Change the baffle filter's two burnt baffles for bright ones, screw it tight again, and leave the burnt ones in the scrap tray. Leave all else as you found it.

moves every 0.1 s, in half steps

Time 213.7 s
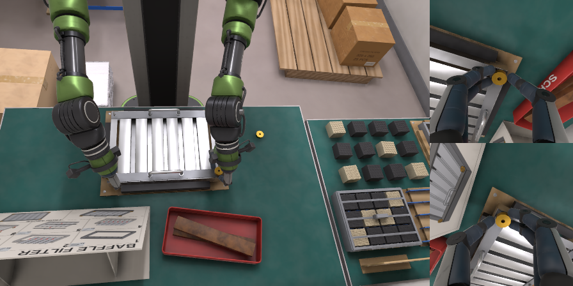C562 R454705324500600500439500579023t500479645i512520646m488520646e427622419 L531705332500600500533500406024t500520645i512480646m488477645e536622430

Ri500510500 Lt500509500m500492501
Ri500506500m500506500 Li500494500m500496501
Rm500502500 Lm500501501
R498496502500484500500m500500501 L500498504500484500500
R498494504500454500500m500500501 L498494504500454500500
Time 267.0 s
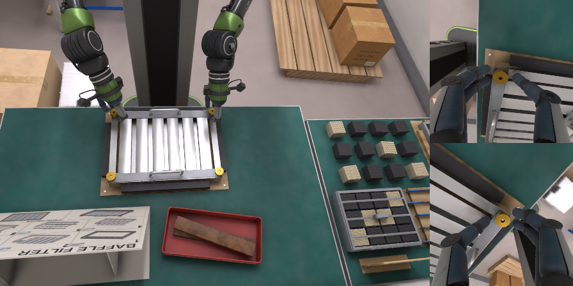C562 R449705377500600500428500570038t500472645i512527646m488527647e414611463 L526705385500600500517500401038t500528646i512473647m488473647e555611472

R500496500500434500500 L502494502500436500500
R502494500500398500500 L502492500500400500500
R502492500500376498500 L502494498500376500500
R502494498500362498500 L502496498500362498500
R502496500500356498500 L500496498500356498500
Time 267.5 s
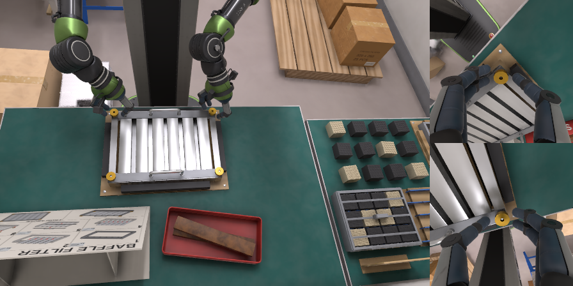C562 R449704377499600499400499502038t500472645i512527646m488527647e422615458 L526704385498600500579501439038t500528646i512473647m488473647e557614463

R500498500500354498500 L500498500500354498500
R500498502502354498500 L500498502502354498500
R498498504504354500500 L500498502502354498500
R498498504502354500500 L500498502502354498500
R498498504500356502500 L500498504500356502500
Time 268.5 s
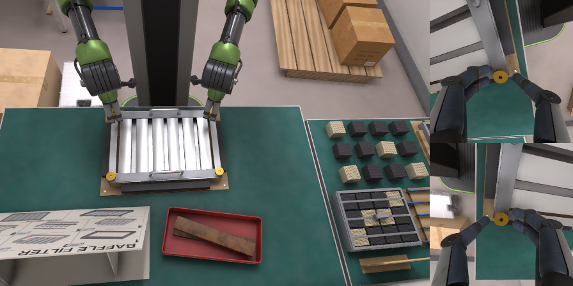C562 R448704377503600494544493410038t500472645i512527646m488527647e419620439 L526704386499600493518507598038t500528646i512473647m488473647e542620452

R500500500506354508500 L498498500510354503500
R500500498509356511500 L498500500514356503500
R500500498507356510500 L498500500512356503500
R498498500504356508500 L498500500506356502500
R498498502502354504500 L498498502502356502500
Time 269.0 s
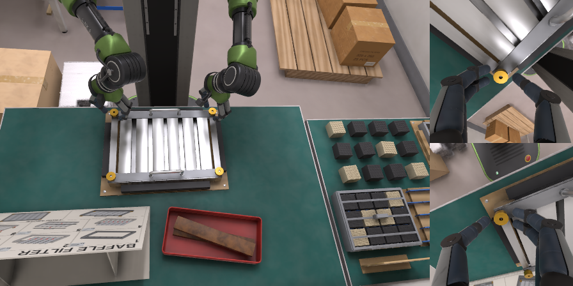C562 R448704376501600500600499490038t500472645i512527646m488527647e414620437 L525704385501600499425501567038t500528646i512473647m488473647e537619454

R498498502500354502500 L498498502500354502500
R500498502498354500500 L500498502500354502500
R500498502498356500500t500504500i500497500m500495500 L500498502500354500500t500495500i500505500m500504500
R500500500498356500500t500505500i500496500 L500500500498354500500t500494500m500505500
R500502500498356500500i500496500m500495500 L500502500498356500500t500494500i500506500m500505500
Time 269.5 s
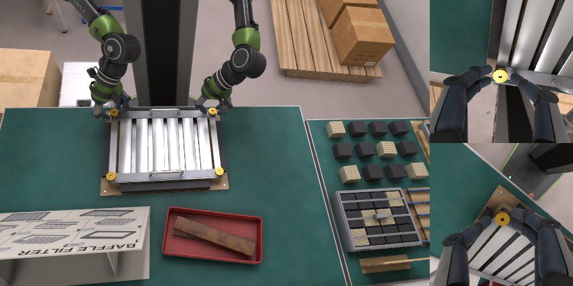C562 R448704376500600502560499580031t500475645i512524646m488523647e403616444 L525704385501600501404501471030t500523646i512477647m488476647e532615467

R500504500498364500500t500505500i500496500m500495500 L502504500498364500500t500494500i500506500m500505500
R502504502496378498500t500505500i500496500m500495500 L502506500496380500500t500494500i500506500m500505500
R502504500496416498500i500496500m500495500 L502504500496416500500t500494500i500506500m500505500
Rt500505500i500496500m500494500 Lt500499500i500506500m500505500
Rt500505500i500496500m500495500 Lt500500499i500501500m500505500
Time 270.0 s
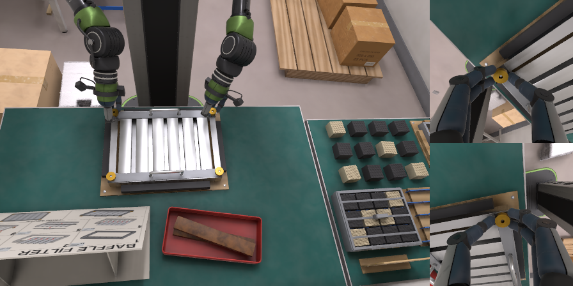C562 R448705376499600500499500600019t500481645i512519646m488517647e400612454 L525705385500600501442501418019t500519646i512483647m488483647e538611476

Ri500496500m500499499 Lm500505500
Rt500501500i500501500m500498499 L500500500m500505500
R500500500t500506498i500496499m500493498 Lt500498499i500503499m500501500
Rt500511495i500492497m500488496 Lt500492497i500507497m500504498
R500500502500516500500i500491497 L500500500500516500500t500486495i500512496m500508496
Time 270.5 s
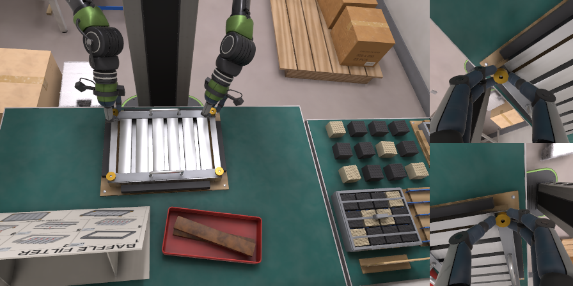C562 R448705376499600500499500600016t500484645i512517646m488516647e400612455 L525705385500600501442501418017t500519645i512484647m488486647e538611476

R500500502500546500500t500511495i500491497 L500500500500546500500t500485495i500512496m500510496
R500500502500582500500t500511496 L500500500500582500500t500489496i500510497m500507497
R498500500500612500500t500513495m500489496 L498498500500612500500t500488496m500507497
R498498500500630500500t500515494i500492497m500489496 L498498502498632502500t500487495i500511496m500508497
R498498500500640502500t500516494i500490497m500487496 L500498502500642502500t500485494i500512495m500510496
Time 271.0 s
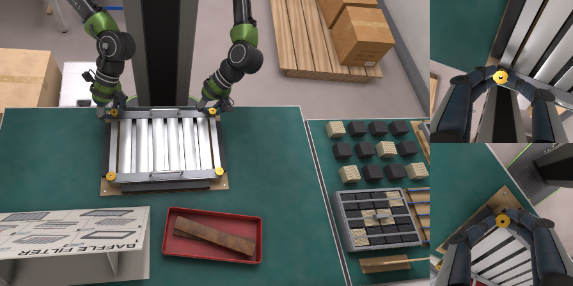C562 R448705377501600500559499581015t500484645i512516646m488515647e401615447 L525705385502600500405502469015t500517645i512485647m488486646e533614470

R500498502500644502500 L500498502500644502500t500487496i500512496m500509497
R500498502502644502500m500487495 L500498502502644502500t500486495i500513495m500510496
R500498502502644502500t500515494i500490496 L500498502502644502500m500511496
R500500502502644502500 L500498502504644502500t500486494
R502500502502644500500 L500498502502644500500
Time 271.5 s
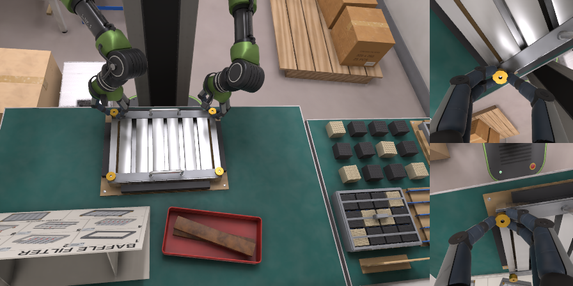C562 R448706377501600500600499493014t500484645i512516646m488515647e412619438 L525705385500600498424501564014t500517645i512484647m488486646e535619457

R502498502500644498500 L500500502502644498500i500514494
R502498502498644496500 L500498502498644498500
R502498502494644492500 L500498502492644498500
R502498502496644492500 L500498502492644498500
R504498500502646496500 L500498502498646496500
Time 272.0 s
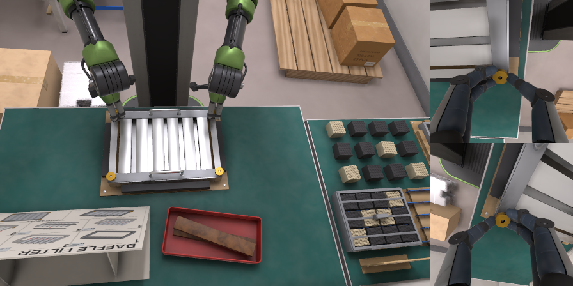C562 R448706377502600495547495412014t500484645i512516646m488515647e418620437 L526705385498600494513506599014t500517644i512485647m488486646e540620451

R504498498508646498500 L500498502504646494500
R504498498510644499500 L500498500508646492500
R504498498508644498500 L500498500506644494500
R502498498504644498500 L500498500504644494500
R502498498502644498500 L500498502500646496500
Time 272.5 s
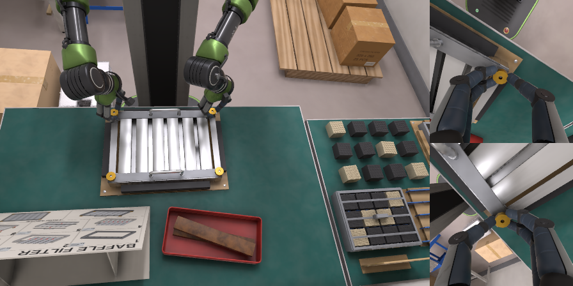C562 R449706377499600500451499413014t500484645i512516646m488515647e422620440 L526705385499600500591501542014t500517644i512485646m488486646e545620450

R502498498500644498500 L500498502500646498500
R502498498498646498500 L500498502500646498500
R502498498498646498500 L500498502498646498500
R500498498498646498500 L500498502498646498500
R500498498498644498500 L500498502498646500500
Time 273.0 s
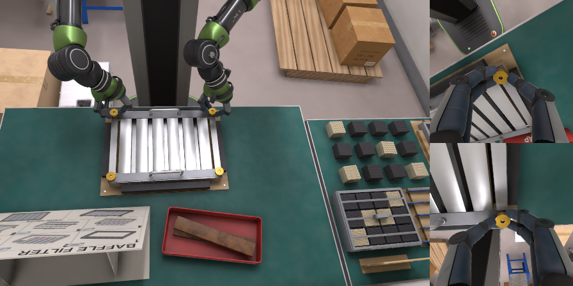C562 R449706377499600500400499496014t500484645i512516646m488515647e423616454 L526705385499600502584501445014t500517645i512485646m488486646e554616459

R500498498498636498500 L500498502498640500500
R498498498498624498500 L500498502496626500500
R498498498498600498500t500508498i500495499m500493498 L500498502496602500500t500493498i500507498m500506498
R500498498498574498500t500499500i500499500m500499500 L500498502496576500500t500499500i500500501m500500501
R500498498498548500500t500499500i500502500m500502500 L500498500496550500500t500501500i500498500m500498500
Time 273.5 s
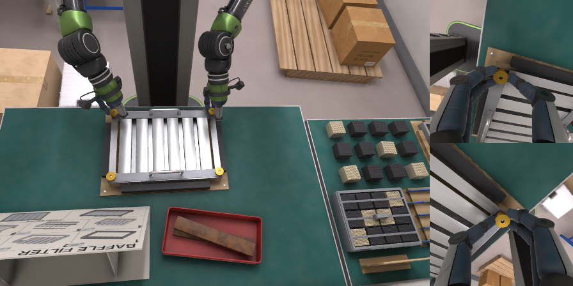C562 R449706377500600501424499565017t500482645i512516646m488516647e417612463 L525705385501600501524501403017t500519645i512484647m488486647e556612469

Rt500498500i500503500m500503500 Lt500502500i500497500m500497500
R502498498498510500500t500497499i500504499m500503499 Lt500503499i500496499m500496499
Rt500492500i500508500m500509500 Lt500508500i500491500m500489500
Rt500491500i500511500m500511499 Lt500509500i500491500m500487500
R500500502i500508501m500509500 Lt500506500m500490500
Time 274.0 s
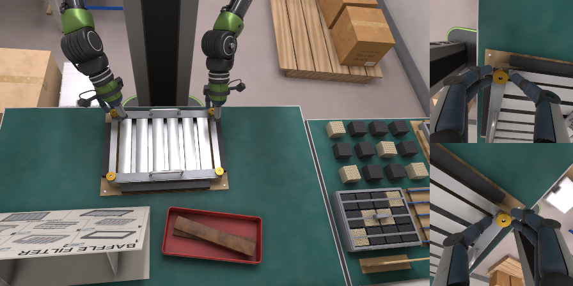C562 R449705376500600500429500570034t500474645i512526646m488526647e414612463 L526705385501600500516500401035t500527645i512475647m488474647e556611472

Ri500503501m500504500 Lt500502500m500496500
R498500502500496500500m500501500 L500498500500496502500
R498498502500470502500i500499500m500499500 L500496502500468500500m500501500
R500496502500436502500 L500494502502436500500t500500501
R502494500500400500500 L502494500500402500500
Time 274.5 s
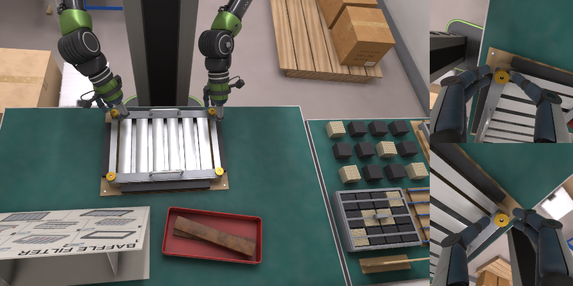C562 R449705377499600500416499554038t500472645i512527647m488528647e416612463 L526705385500600501536501407038t500528645i512473647m488473646e557612470

R502494498500376498500 L502494498500376500500
R502494498500362498500 L502496498498362498500
R502496500500356498500 L500496498500356498500
R500498502502354498500 L500498500500354498500
R498498502502354498500 L500498502502354498500
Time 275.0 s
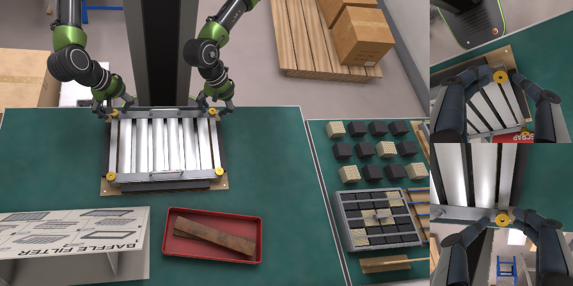C562 R449705377500600498407499462038t500472645i512527647m488527647e423617453 L526704385498600499597501476038t500528646i512473647m488473646e554617458

R498498504504354500500 L500498502502354498500
R498498504502354500500 L500498502502356498500
R498498504500356502500 L500498504502356502500
R498498502496356502500 L500498504498356504500
R498498502492356504500 L500498506496356508500
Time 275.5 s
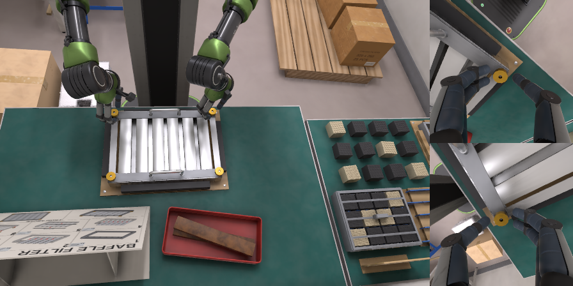C562 R448704377501600496484497401038t500472645i512527646m488527647e421620440 L526704385498600497571503570038t500528646i512473647m488473646e545620451

R498500504490354503500 L498498504494354508500
R498500504494354504500 L498498504498354506500
R500498502500352506500 L498498502504352502500
R500498500506354508500 L498498500510354503500
R500498498509354511500 L498500500512356503500
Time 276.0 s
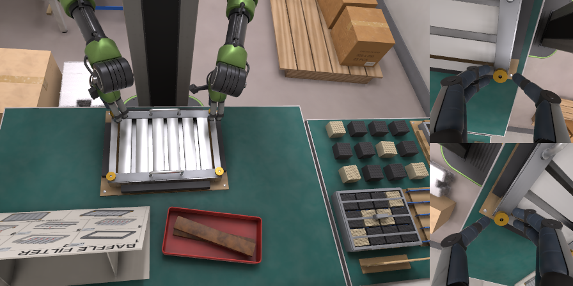C562 R448704377503600497576496435038t500472645i512527647m488527647e417620437 L525704385500600496477504597038t500528646i512473647m488473646e540620452

R500500498508356508500 L498500500510356503500
R498498500504356506500 L498500502506356502500
R498498502500356504500 L498498502502356502500
R498498502498354502500 L498498502500354502500
R500498502498354502500 L500498502500354502500
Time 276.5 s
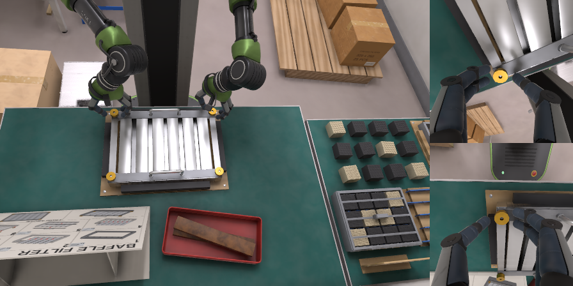C562 R448704376501600501595499531038t500472645i512527646m488527647e410619439 L525704385501600500405501531038t500528646i512473647m488473646e535618459

R500498502498354502500t500504500i500496500m500496500 L500498500500354502500t500495500i500504500m500504500
R500500500498356500500i500495500m500495500 L500500500498356500500t500494500i500505500m500505500
R500502500498356500500t500504500m500495500 L500502500498356500500t500494500i500505500
R500504500498364498500t500504500i500495500m500495500 L502504500498364500500t500494500i500505500m500505500
R502504502498378498500t500504500i500495500m500495500 L502506500498378500500t500494500i500505500m500505500
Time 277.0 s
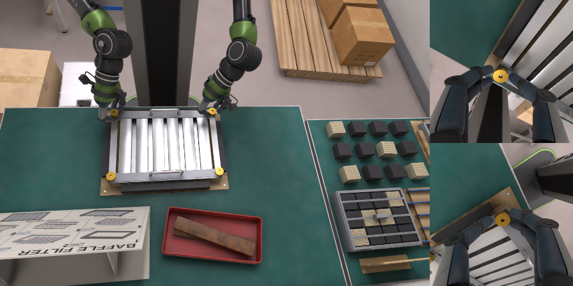C562 R448705377499600502526499597027t500477645i512521646m488522647e400614449 L525705385501600502422502437025t500521646i512479647m488478646e534613472

R502504500496416498500t500504500i500495500m500495500 L502504500496416500500t500494500i500505500
Rt500504500i500495500m500495500 L500502498t500499499i500505500m500505500
Rt500504500i500495500m500495500 Li500505500m500505500
Rt500504500i500499500m500495500 Lt500500499i500501500
Rt500504500i500501500m500500499 Lm500505500
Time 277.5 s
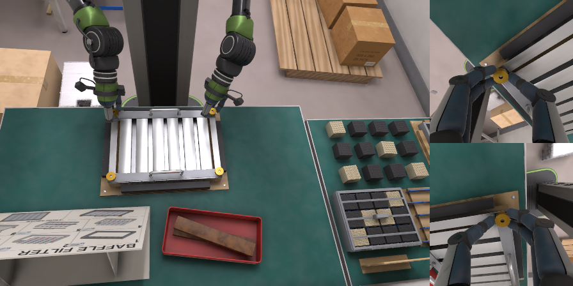C562 R448705376500600500498500600018t500482645i512518647m488517647e400612455 L525705385500600501443500418019t500520645i512483647m488484647e538611476

Rt500504498i500495498m500495498 Lt500497499i500503499m500501499
R500500500500516500500t500509496i500489496m500491496 L500500500500516500500t500492497i500508497m500505498
R500500502502546500500t500510496m500490497 L500500500500546500500t500488496i500511497m500507497
R500500500502582500500 L500500500500582500500
R498500500500612500500t500511496 L500498500500612500500i500509497
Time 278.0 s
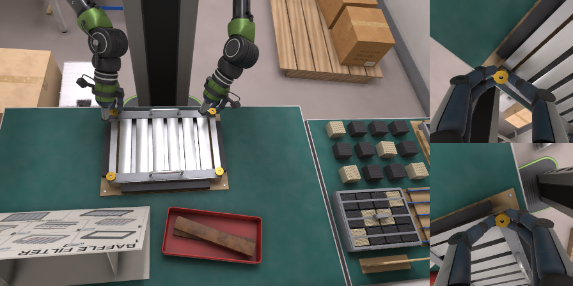C562 R448706377500600501525499597016t500483645i512516646m488515646e400613452 L525705385501600501422501437016t500518645i512485647m488486646e535612474

R498500500500632500500t500512495i500490497m500491497 L498498502500630502500t500488495i500509496m500507497
R498498500500640502500t500514494i500489496m500489496 L500498502500640502500t500487495i500511496m500509497
R500498502500644502500i500488496m500488496 L500498502500644502500t500485494i500513495m500510496
R500498502502644504500 L500498502502644502500t500486495
R500498502502644502500 L500498502502644502500
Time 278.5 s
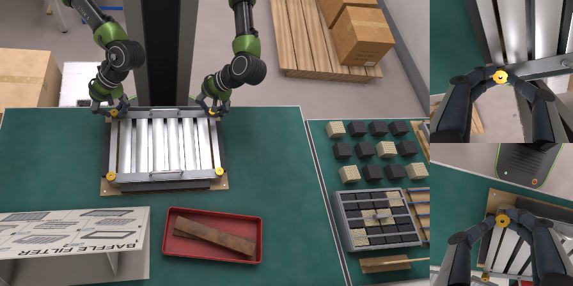C562 R448706377501600500594499533015t500483644i512516646m488515646e407618441 L525705385501600499404502529015t500517644i512484647m488486646e533617462

R500498502502644502500 L500498502504644500500
R500498502502644500500 L500498502502644500500
R502498502500644498500 L500498502500644500500
R502498502498644496500 L500498502498644498500
R502498502496644492500 L500498502492644498500
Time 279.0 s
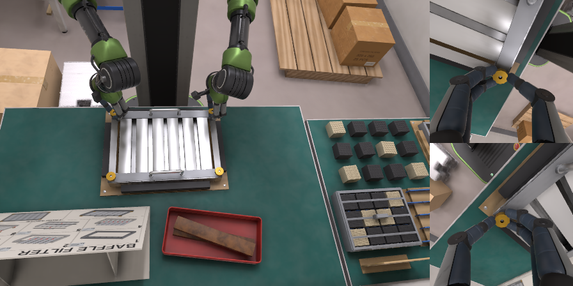C562 R448706377502600497579497438015t500483644i512515646m488515646e417620436 L526706386500600497473503596015t500517644i512484647m488486646e538620452

R502498502496646494500 L500498502492646498500
R502498502502648496500 L500498502498646496500
R502498500508646498500 L500498500504646494500
R502498498510644499500 L500498500506646492500
R502498498508644498500 L500498500506646492500
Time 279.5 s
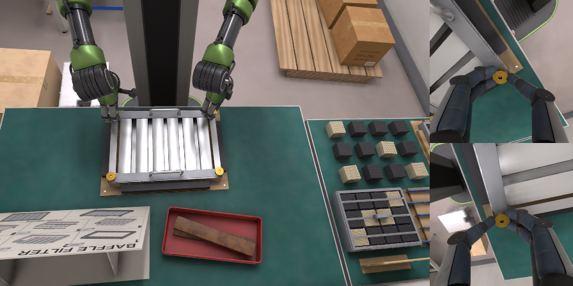C562 R448706377500600498489498401015t500483644i512515646m488514646e421620438 L526706385498600498567503574015t500517644i512484647m488486646e543620450

R502498500506644498500 L500498500504646494500
R502498500502644496500 L500498502502646496500
R502498500500644496500 L500498502500646498500
R502498498500644498500 L500498502498646498500
R502498498500644498500t500510497i500494498m500493497 L500498502498646498500
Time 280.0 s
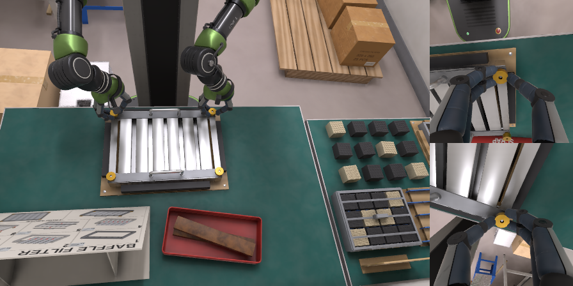C562 R449706377499600500410499457015t500483644i512514646m488514646e423618448 L526706385499600501598502482015t500517645i512485647m488486646e550618455

R502498498500644498500 L500498502498646498500
R500498498498644498500 L500498502498646500500
R500498498498638500500 L500498502498638500500
R500498498498624500500 L500498502496626500500
R500498498498602498500t500505499i500496499m500496499 L500498502496602500500t500493498i500507498m500505499
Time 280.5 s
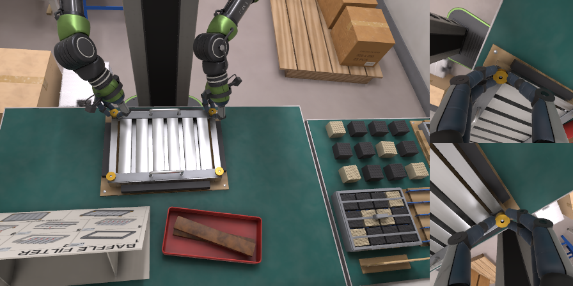C562 R449706377499600501412498548015t500483645i512515646m488515646e420613461 L526706385500600502543502410015t500517645i512485647m488486646e557613466

R500498498496574498500t500499500i500499500m500500501 L500498502496576500500t500499500i500501500m500501500
R500498500496548498500t500499500i500501500m500502500 L500498500496550500500t500501500i500498500m500498500
Rt500497500i500503500m500503500 Lt500502500i500497500m500497500
R502500500t500497499i500504499m500504499 Lt500503500i500496500m500496500
Rt500492500i500510500m500509500 Lt500508500i500491500m500490500
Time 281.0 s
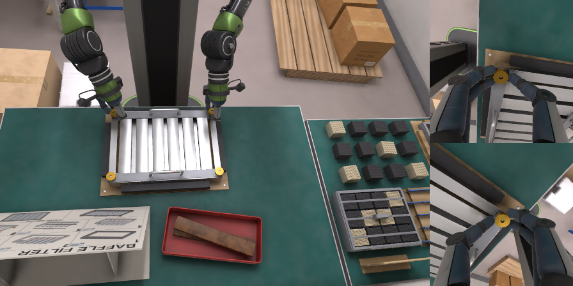C562 R449705377500600499429500570023t500479645i512519646m488519647e414611463 L526705385501600501516500401022t500521645i512481647m488482646e556611471

Ri500511500m500509500 Lt500509500i500491500m500488500
Rt500494501i500508500 Lt500506500m500490500
Ri500503500m500503500 Lm500496500
hold
hold
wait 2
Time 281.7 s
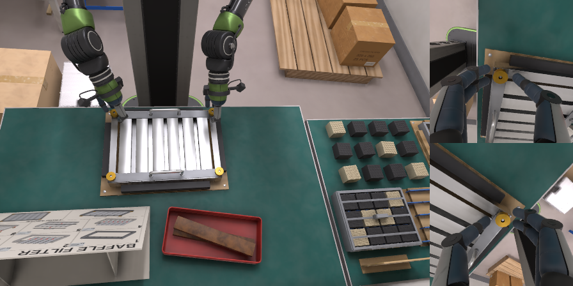C562 R449706377500600499429500570038t500472646i512527647m488527647e414611463 L526705385501600500516500401038t500528645i512473647m488472646e556611472

R500496500502470500500 L500498500500468500500
R500494502500436500500 L500494502500434500500
R500492500500398500500 L500492500500398500500
R502494500500374500500 L502492498500376500500
R502494498500362498500 L502496498500362500500
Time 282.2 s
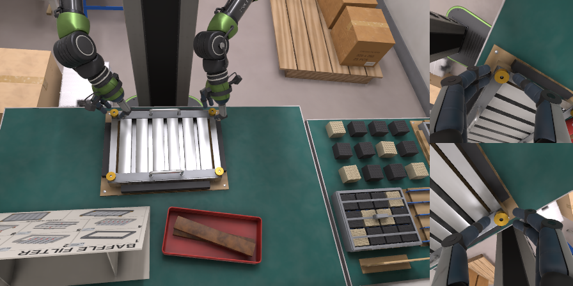C562 R449705377498600500405499531038t500472646i512527647m488527647e421614460 L526705385499600501558501419038t500528645i512473647m488473646e558613465

R502496498500356498500 L500496498500358498500
R500498500502354498500 L500498500500356498500
R500498502502354498500 L500498502502354498500
R498498504504354500500 L500498504502354498500
R498498504502354500500 L500498504502354498500
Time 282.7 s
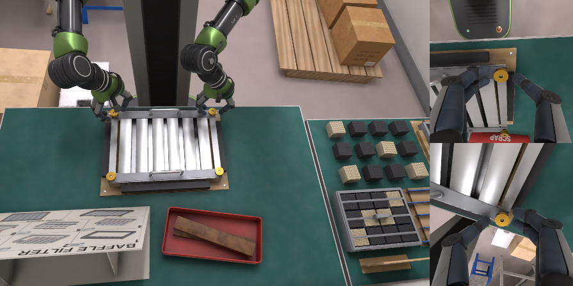C562 R449704377500600498423499436038t500472646i512527647m488527647e423619447 L526704385498600499600502506038t500528645i512473647m488473646e550618454

R498500504500354502500 L500498504500356502500
R498500504498356502500 L500500504498356504500
R498498502492356502500 L500500504496356508500
R498498504490356501500 L498498504494354508500
R498498502492354504500 L498498504498352506500
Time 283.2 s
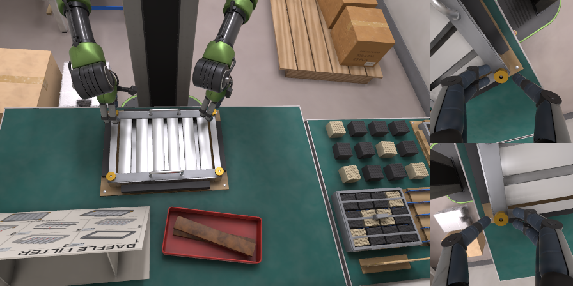C562 R448704377502600495514495401038t500472646i512527647m488527647e420620439 L526704385498600494547506588038t500528645i512473647m488473646e543620451

R498500502498352506500 L498498504506352504500
R500500500506354508500 L498498500510354503500
R500498500509354511500 L498498498512356503500
R500498500507356510500 L500500500510356503500
R498498500504356506500 L500500502506356502500
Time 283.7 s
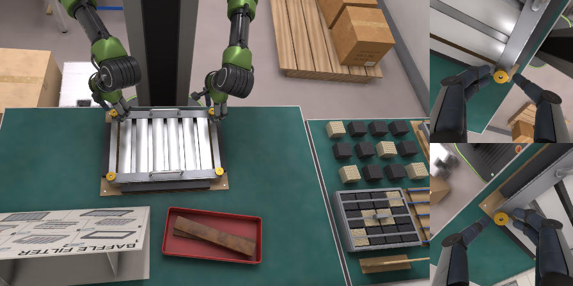C562 R448704377502600499592498461038t500472646i512527647m488527647e416620437 L525704385501600498449502586038t500528645i512473647m488473646e538620452

R498498500500356504500 L498498502502356502500
R498498502500354502500 L498498502500354502500
R500498502498354502500 L498498502500354502500
R500500502498354500500t500504500i500496500m500495500 L500498500500354502500t500496500i500505500m500504500
R500500500498354500500t500505500i500495500m500494500 L500500500500354500500t500495500i500506500
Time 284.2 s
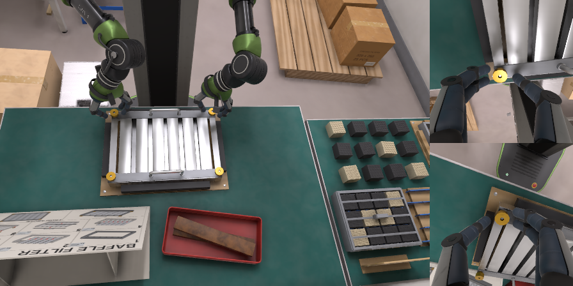C562 R448704377500600501581499558037t500473646i512527647m488526647e405617442 L525704385501600500400501501037t500528645i512474647m488473646e533616464

R500502500498356500500t500505500i500495500 L500502500498356500500t500495500m500504500
R500504500498364500500t500505500i500495500m500494500 L502504500498364500500t500495500i500506500m500504500
R502504502498380498500t500505500i500495500m500494500 L502506500496380500500t500495500i500506500m500504500
R502504500496416498500t500505500i500495500m500494500 L502504498496416500500t500495500i500506500m500504500
Rt500505500i500495500m500494500 Lt500495500i500506499m500504500
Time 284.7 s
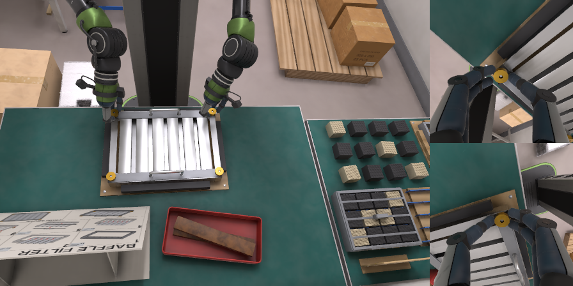C562 R448705377498600501505499600021t500480646i512519647m488518647e400613453 L525705385500600502437502423022t500520646i512482647m488479646e537612475

R502500498t500500499i500495500m500494500 Lt500501500i500503500m500504500
Rt500501500i500499500m500498500 Lt500501500i500501500m500504501
Rt500507497i500495498m500494497 Lm500504500
Rt500513495i500491496m500490495 Li500501499m500505500
R500500500500518500500t500520491i500485494m500484493 L500500500500518500500t500495498i500505498m500503498
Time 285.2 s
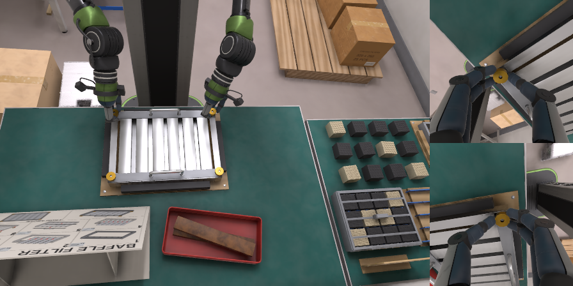C562 R448705377499600500498500600017t500482645i512517646m488516647e400612455 L525705385500600501443501418020t500520646i512483647m488483647e538611476

R500500500502548500500t500518493i500487495m500486494 L500500500500548500500t500486495i500512496m500510496
R498500500502582500500t500517493i500487495m500486494 L498500500500582500500t500478490i500519493m500516493
R498500500500612500500t500518492i500486495m500485494 L498500500500612500500t500477489i500519492m500517493
R498498500500632500500t500521491i500484494m500483493 L498498502500632502500t500477489i500519492
R498498502500642502500t500517493i500487495m500486494 L498498502500642502500t500477489i500521491m500517493
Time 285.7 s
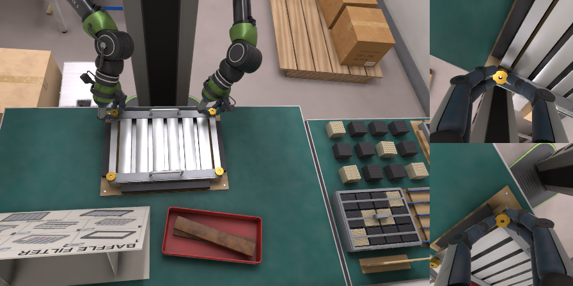C562 R448706377501600501551499586014t500484644i512516646m488515646e401615447 L525706385502600500408502461014t500517644i512485646m488486646e533614470

R500498502500646502500t500519492i500486495m500484494 L498498502500644502500
R500498502500646502500t500521490i500484493m500482492 L500498502502646502500m500518492
R500498502500646502500t500524488i500482492m500480491 L500498502502646502500
R500498502502644502500 L500498502502646502500
R502498502502644500500 L500498502502646500500
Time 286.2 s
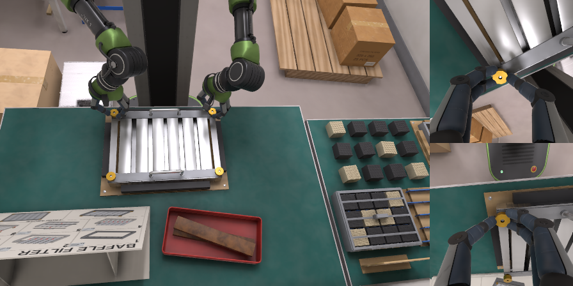C562 R448706377501600499600499501014t500484644i512516646m488514646e412619438 L525706385501600498418502558014t500516644i512485646m488486646e535619457

R502498502500644496500t500523489 L500498502500644500500
R502498502498646494500 L500498502498646498500
R502498502496646492500 L500498502494646498500
R502498502498648494500 L500498502494646498500
R504498500502648496500 L500498500498648496500
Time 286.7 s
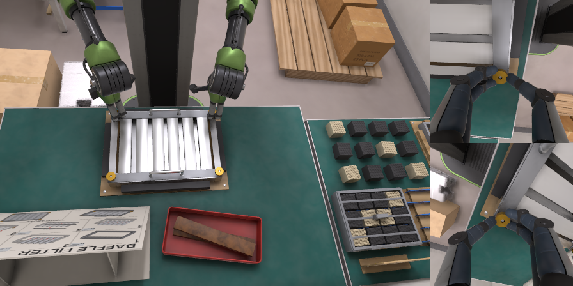C562 R448706377502600496554495416014t500484644i512515646m488514646e419620437 L526706385499600495506505600014t500516644i512485646m488486646e540620451

R504498498508648498500 L500498500504648494500
R504498498510646499500 L498498500506648492500
R504498498508646498500 L498498500506646492500
R502498498504646498500 L498498500504646494500
R502498498502646498500t500521491i500484494m500482493 L500498500500646496500
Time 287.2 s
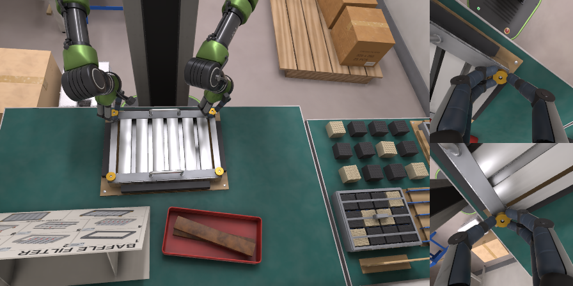C562 R448706377499600500456499410014t500484644i512515645m488514646e422620441 L526706385499600500588501547014t500517644i512486646m488486646e545620450

R502498498500646498500t500516494i500488496m500486495 L500498500500648498500
R502498498498646498500 L500498500498648498500
R502498498498646498500m500486494 L500498500498648498500
R500498498498646498500t500519492i500486495m500483493 L498498500498648500500
R500498498500646498500t500522490i500484493m500481491 L498498500498650500500
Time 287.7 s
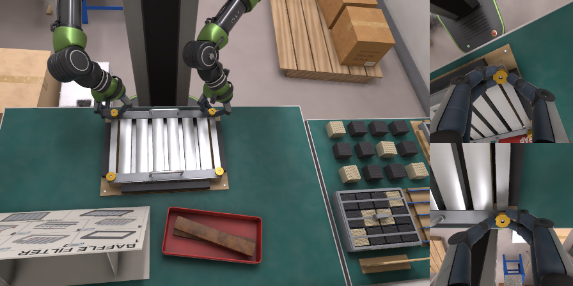C562 R449706377499600500400499490015t500483645i512515646m488517647e423616454 L526706385499600502587502450014t500517644i512485646m488487645e555616459

R500498502500640498500t500524489i500484493m500477490 L498498502496644500500i500522490m500516493
R500498506500628500500t500523489i500487494m500474489 L502498506496632500500i500524489m500512495
R500498506498604500500i500489495m500474488 L504496506496608500500i500526488m500508496
R502498504496568498500i500490495 L506498504496570500500
hold
